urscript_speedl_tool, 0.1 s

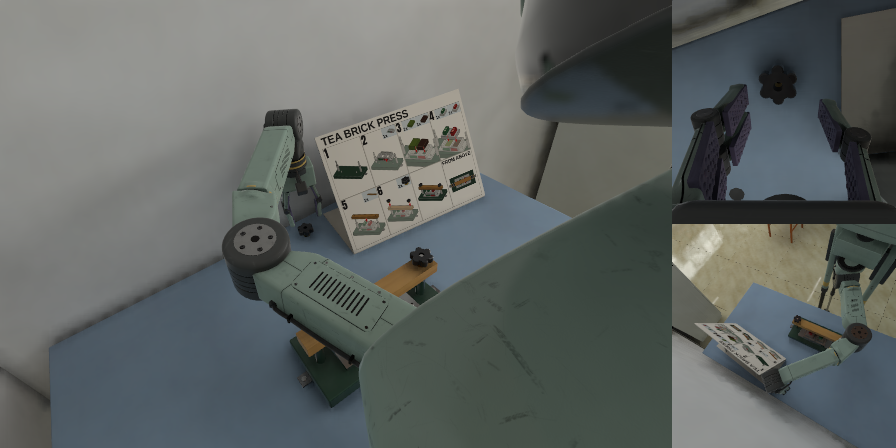R -153 586 727, 0 100 0, 96 0 28, 61. Base. Camera 665, -8 65 75, 99 12 0

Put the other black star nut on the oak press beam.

speedl(in_tool([0.012, -0.010, 0.020, 0.00, -0.01, -0.04]), a=5)
rq_move(125)
set_base([0.000, 0.000, 0.00])
